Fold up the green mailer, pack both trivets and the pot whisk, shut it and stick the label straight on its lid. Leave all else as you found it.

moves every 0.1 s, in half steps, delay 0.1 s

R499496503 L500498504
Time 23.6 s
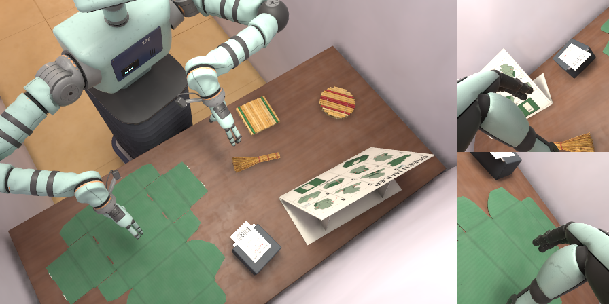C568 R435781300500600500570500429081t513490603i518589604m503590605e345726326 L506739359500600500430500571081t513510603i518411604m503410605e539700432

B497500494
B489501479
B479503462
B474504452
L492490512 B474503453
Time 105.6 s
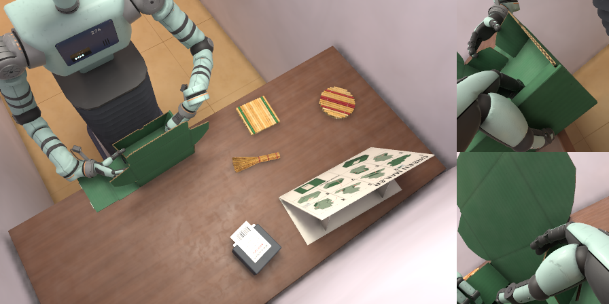C568 R423797358580509560561483422066t520503606i518582606m506581606e325801402 L463810392500600500577500564032t513481604i518437605m504436605e484789473

L501496504t500490498i500507499m500505500
L501498504t500489498i499507499m500504500
L501498502t500488498i499507499m500504500
Lt501487497i500508499m500504499
L500496500t501486496i500508498m500504499
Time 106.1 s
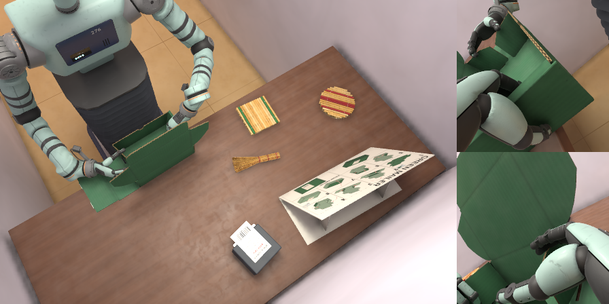C568 R424797358580509560561483422066t520503606i518582606m506581606e325801402 L463810393500600500576500564020t512476603i517444604m504442605e485789474

Rt492495499 L501496502t501485495i500509498m500504499
Lt501484495m500504500
L500498500t501484495i500508498m500504500
Lt501483494i500508497m500504499
Lt501482493i499510496m500505498
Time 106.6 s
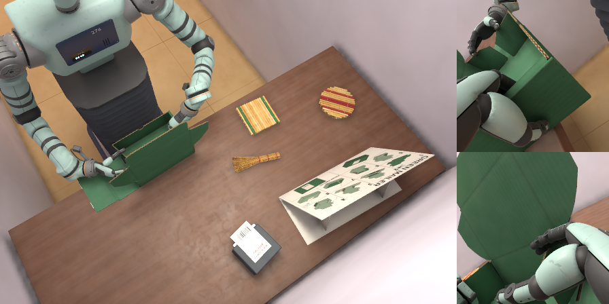C568 R424797358580509560561483422066t520503606i518582606m506582605e325801402 L464810394500600500576500564009t513470603i518449604m504447604e485789474

Lt501483493i499510496m500505498
Lt502482493
R497504499t493495499m498500500 Lt502481491i500511496
R493494498t492493499i500502500m498502500 L495496498t502479491i500512496m500505499
R488484496t492490498i500505499m498505500 L494496496500502500500t502478490i499513495m500506498
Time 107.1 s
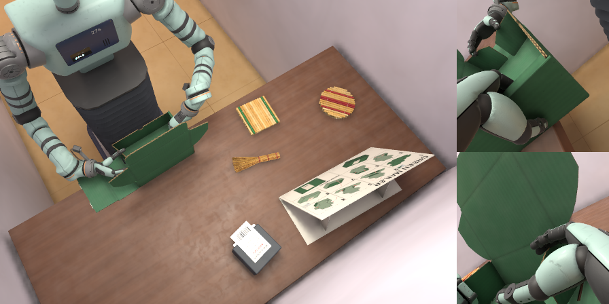C568 R424797358580509560561483422067t520503606i518582606m506582605e325801402 L464810394500600500576500564005t512468603i518451604m503450603e485789475

R482476492t494489498i500507499m498507500 Lt502478489i499515494m500508497
R475468490t497491498m499506500 L497496499t503477489i499516493m501509496
R473466491 L500496500t503476488i499517493m501510496
R469472493 L503498497500502500500
R457488499504504499500 L506498493
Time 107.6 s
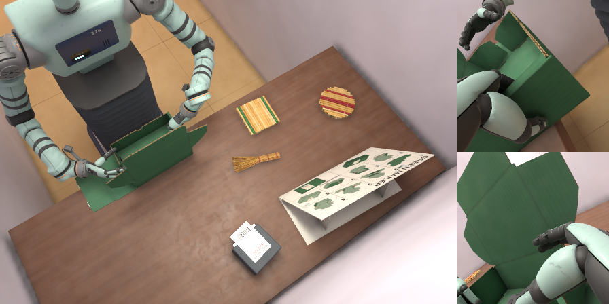C568 R418791355580509560561483422081t513490603i518589604m504589606e320799400 L464809393500600500577500564004t513467603i521452604m504450604e485789474

R440502510508510499500 L506498493499504498500t502475487i494514493
R413510519513516499500 L504496494
R391514523517520500500t500501500 L503498497500502500500
R380516523520520501500 L502504499
R382524522517520500500t500507501i500494501m500497499e457464594 L500508500
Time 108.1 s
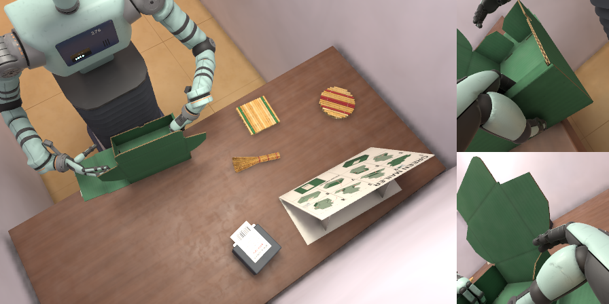C568 R398792357586504551551491414081t512489603i518589604m504590606e306795414 L465810391500600500579500562004t510467603i517453604m504449604e486788471

R402550518512518498500t500507501i500492501m500495499e489478582 L500506500
R425578516509514496500m500495500e513492557 L500506500500500500500t507474487m500510495
R442596511507510495500t500503500i500499500m500499500 L500506500
R454602509504510494500t500501500i500500501m500496500
R466582507500508496500i500500501m500497500
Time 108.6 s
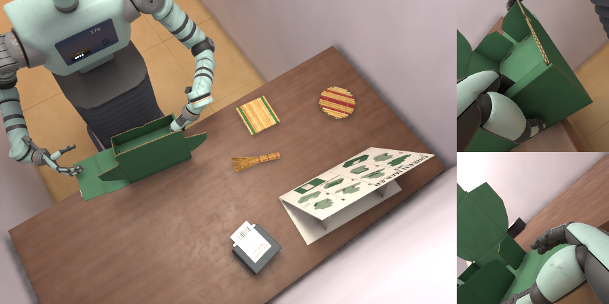C568 R374808362593497537537500407074t513497604i518582605m504585605e303790433 L466810391500600500579500561004t510467603i517453604m503449604e486788471

R477556507501504497500i500499500
R488532502503502501500m496498500 Lt506474487i500514493m501508497
R497514497
R503508497m493498501
Rm493497501
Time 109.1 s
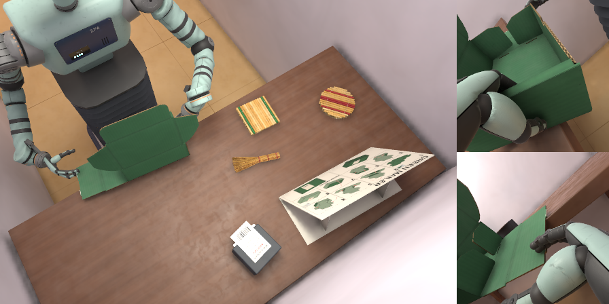C568 R368821363594494533533497406073t513497604i518581606m509583605e308792433 L465809391501600499579500561004t511467603i517453604m504450603e486788472

R503504497m492497501
R503492497m491497500
R501478497m491496500
R496464501m492497500
R490456506m494497500
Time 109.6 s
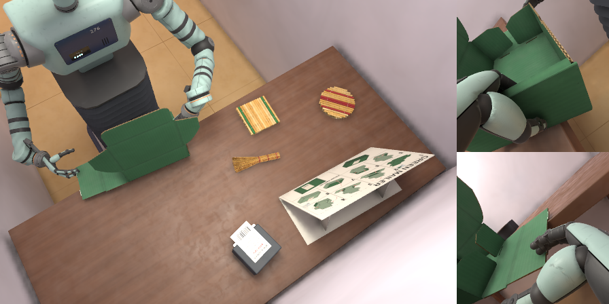C568 R368818363594495533533498406072t513497604i518581605m504582605e307791434 L465810391501600499579500561004t511467603i517453604m504449603e486788471

R480458514
R476464520m497498500
R485476517m501500500
R494490507m504502500
hold
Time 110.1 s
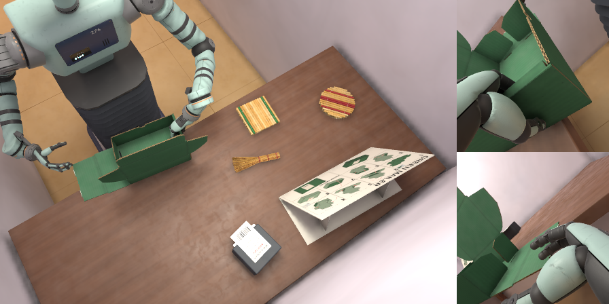C568 R363810366594495533533500406071t513497604i518581605m499579605e301786440 L466810390500600500579500561004t510467603i517452604m504449604e486788471

Rm503502500
R502498506
R504500526500506500500 L497498503
R505502547500512500500 L497494503
R510506554500514500500 L500494504
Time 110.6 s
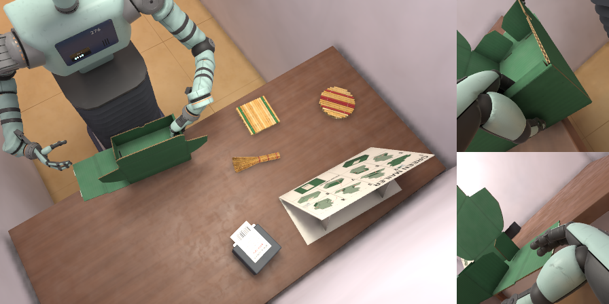C568 R364810369595495531531500405072t513497604i518581605m503582605e302785443 L466810390500600500579500561004t510467603i517452604m504449604e486788471

R513514551500514500500 Lt507476487i500515493m500510495
R518526530
R521532509
R519522488
R515508473
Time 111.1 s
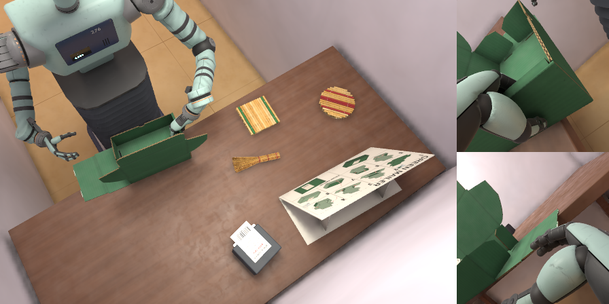C568 R368815378597495522522500402072t513497604i518581605m503582605e311784453 L466810391500600500579500561004t512467603i520452604m504449604e486788471

R512500463500496500500
R509498458500490500500
R509496458500488500500
R510496460500490500500
R512498463500490500500
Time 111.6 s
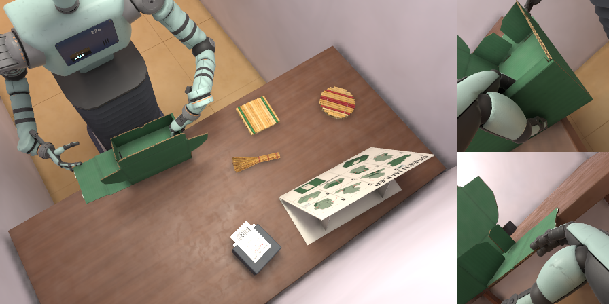C568 R372817368596494529529500404072t513497604i518581605m503582605e309789442 L466810390500600500579500562004t512467603i520452604m504449604e486788471

R511498468498490501500
R509496469498490501500
R507500474500492500500 L498498501t504476488i496516493
R494510490500500500500 L498504501
R481520507500506500500 L499508503
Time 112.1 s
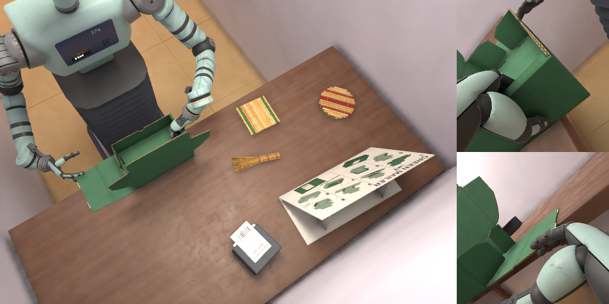C568 R375817359593495538538500407072t513497604i518581605m503582605e307793428 L466810390500600500579500562004t513467603i520451604m504449604e486788471

R476526516501506502500
R477526513501506502500
R488514507
R497504503500502500500
hold
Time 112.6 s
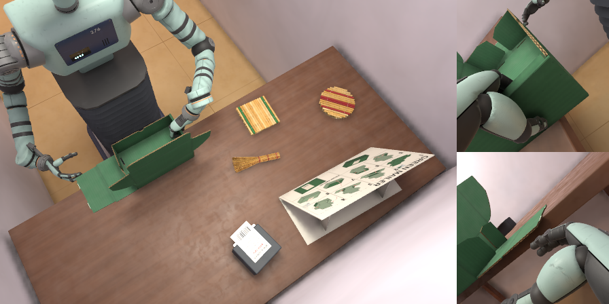C568 R370823361594495533533500406072t513497604i518582605m503582605e308793431 L465810391500600500579500561004t512467603i517451604m504450604e486788472

hold
hold
hold
R499496498
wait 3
R506504493500502500500 Lt503476488
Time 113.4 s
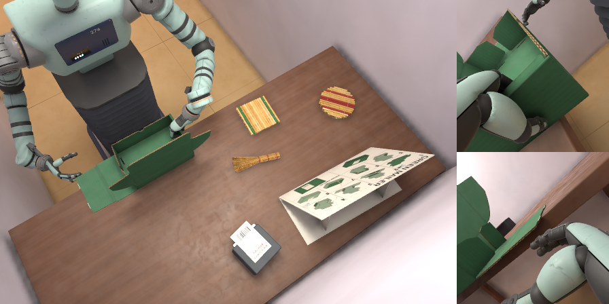C568 R370823361594495533533500406072t513497604i518582605m503582605e308793431 L465810391500600500579500561004t512467603i517451604m504450604e486788472

R515506483500504500500
R524494474
R527480470496498501500
R516462479487494501500
R505444490477490500500
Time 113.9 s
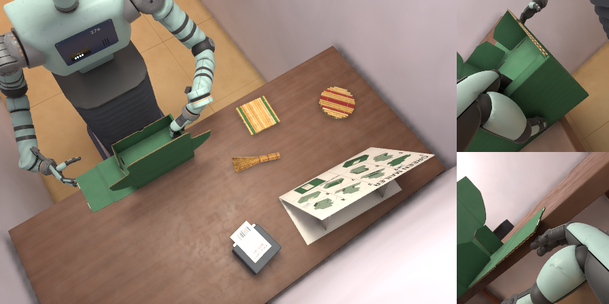C568 R374822356595495532532499405072t513497604i518582605m503582605e311795427 L465810391500600500579500561004t512467603i517451604m504450604e486788472

R505438496466486500500
R510440498460484501500
R517442500453480501500
R524444501449478500500
R528446500446476499500 L499506498
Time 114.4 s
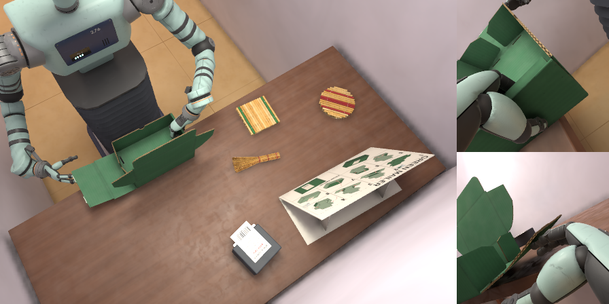C568 R377807354589510544545469416072t513497604i517581605m503582605e308795421 L466810391500600500579500562004t512468603i517452604m504451603e486788472

R532448500446476499500
R540454504447476501500
R548458507445476502500
R552460508444476500500i501501500
R555464509444476500500e533510447
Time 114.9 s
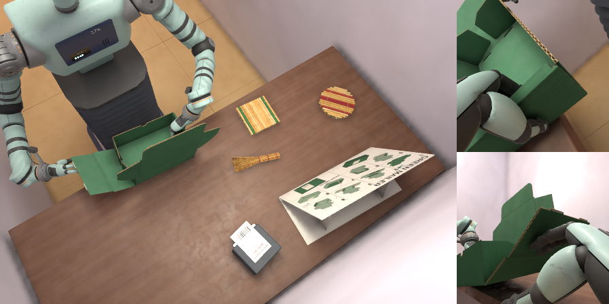C568 R387795355578536552561435455071t513497604i517580606m503582605e310796407 L466810391500600500579501561004t511469604i517453604m504451603e486788472

R560472511447478501500e539510451
R565480513449478500500i501502499e541506452
R563486514451478502500e544504453
R563490514452480503500i500503499
R557498514459482509500
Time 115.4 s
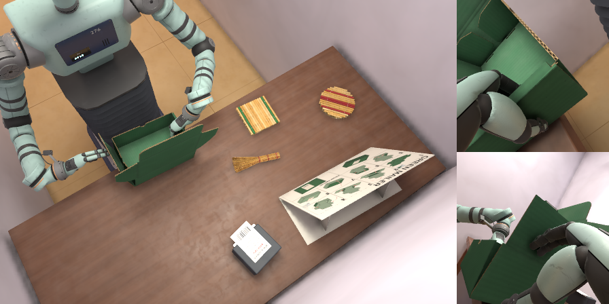C568 R403790358566562543566425506071t513497604i519581605m503582605e321798393 L465810390500600500579500561004t511469604i517453604m504451603e486788471

R547506512467484515500
R543516511471486520500i499502500
R542522514474488521500i499500501m500505501
R532526511483494517500i500498500m500505500
R523528508492498512500i500498500
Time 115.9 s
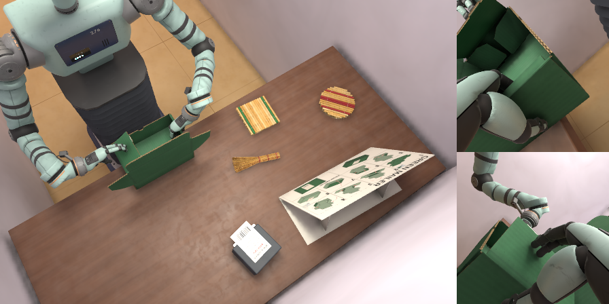C568 R416793360551581529571441539072t513497604i518584605m503580605e329797382 L465810390500600500579500561004t511468603i517453604m504451603e486788471

R510518505i500499500e514504508
hold
R501498502
hold
Rm500499500
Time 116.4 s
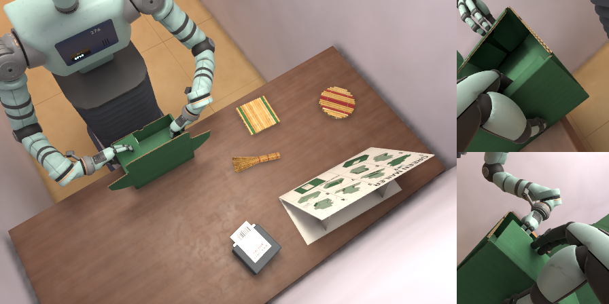C568 R418797361547584526573446542073t513497604i518582605m503583605e332797383 L465810390500600500579500562004t511468603i517452604m504451603e486788471

R501500502497502503500
R504512505493502516500
R507522508487502527500m500498500
R507522506482502532500m500498501
R506522504481500533500i500499500
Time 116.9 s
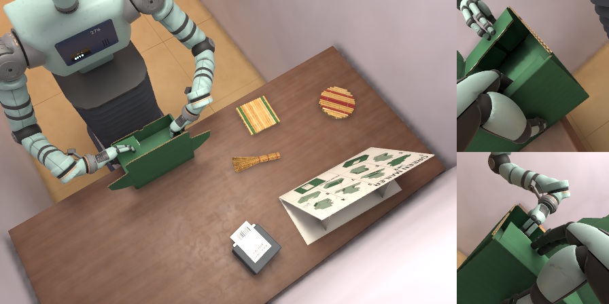C568 R419800362538590521579457543073t513497604i518582605m503583605e332797381 L465810390500600500579500562004t511468603i517452604m504451603e486788471

R504522500481500533500e515488466
R504524499481500535500e519488467
R506524498482500532500e522484468
R505522496485500527500e519484471
R501512497491500516500e512492482
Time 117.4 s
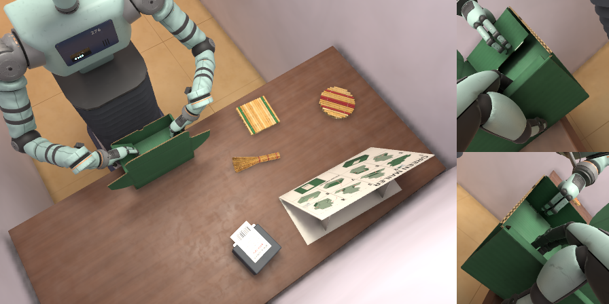C568 R419807361507600504587491548072t513497604i518581605m503582606e335793372 L465810390500600500579500561004t511468603i517452604m504450603e486788471

R500502500496500506500
hold
Ri500500501
Rt500505501i500496501m500500499
Rt500507501i500495500m500501500
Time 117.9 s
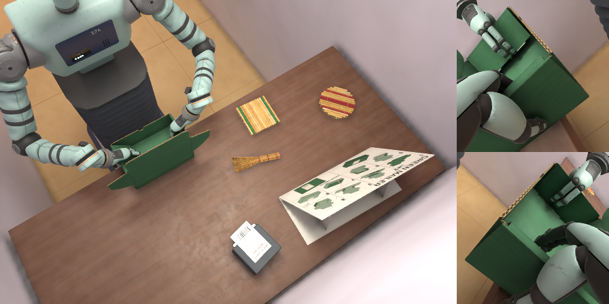C568 R419809360500600500588500548072t513497604i518582605m503582606e337792369 L465810390500600500579500561004t511467603i517452604m504450603e486788471

Rt500506500i500502500m500501500 Lt503475488m500508497
Rt500499500i500502500m500499500
Rt500504500i500495501m500496500
Ri500494500
Rt500505500
